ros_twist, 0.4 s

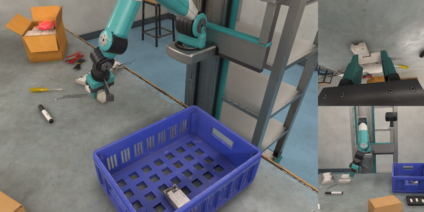R 672 -163 843, 0 -41 -91, 100 0 -1, 40. Camera 1024 659 1394, -51 -63 -59, -77 63 -1

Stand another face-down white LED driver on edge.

twist: {linear: {x: -0.053, y: 0.040, z: 0.054}, angular: {x: 0.66, y: 0.05, z: 0.04}}
gripper: {position: 0.030}
